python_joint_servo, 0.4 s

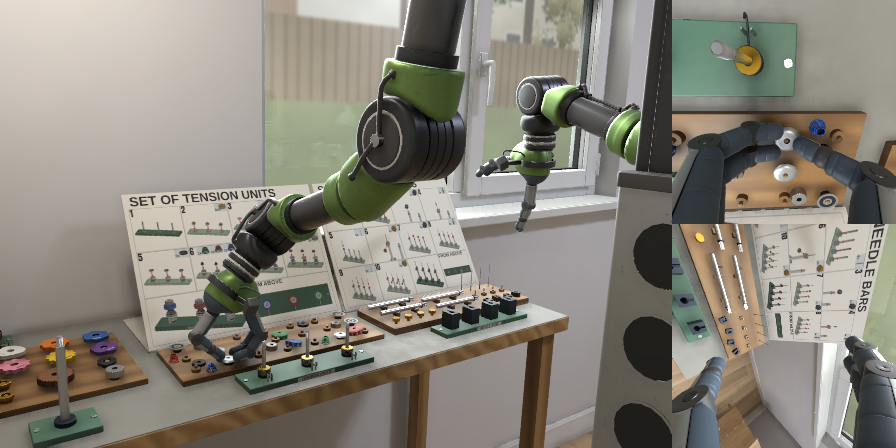R joints 5 -16 124 -5 -104 -5, 457 -266 256, 69 -8 -72, 72 4 69, 126, tips 0 -75 146, 12 74 147, -12 74 147. L joints 8 4 65 -46 -68 -82, 451 350 17, 0 4 -100, 4 100 4, 10, tips 0 17 129, 12 -9 131, -12 -10 131. Torso joints 814. Base. Camera -420 669 423, 84 -50 -19, -51 -86 2
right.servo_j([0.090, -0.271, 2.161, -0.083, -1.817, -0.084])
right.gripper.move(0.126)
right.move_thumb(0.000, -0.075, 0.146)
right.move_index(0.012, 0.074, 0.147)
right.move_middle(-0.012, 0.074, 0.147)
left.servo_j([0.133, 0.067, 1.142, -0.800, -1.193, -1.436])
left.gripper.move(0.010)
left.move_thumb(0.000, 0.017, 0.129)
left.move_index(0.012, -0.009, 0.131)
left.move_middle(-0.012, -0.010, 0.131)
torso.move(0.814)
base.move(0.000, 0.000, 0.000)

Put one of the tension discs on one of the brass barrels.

left.servo_j([0.131, 0.031, 1.253, -0.781, -1.247, -1.491])
left.gripper.move(0.000)
left.move_thumb(0.000, 0.015, 0.128)
left.move_index(0.012, -0.006, 0.129)
left.move_middle(-0.012, -0.007, 0.129)
